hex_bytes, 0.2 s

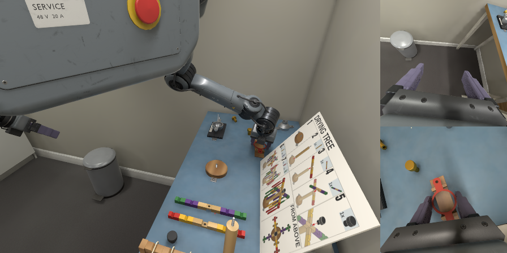R 311 557 727, 14 89 43, 90 7 -44, 57. L -563 407 633, 37 77 52, 87 -11 -47, 94. Camera 587, -1 53 85, 100 3 0

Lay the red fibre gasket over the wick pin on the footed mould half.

7FA8038028B87DF860767800800800800800800000
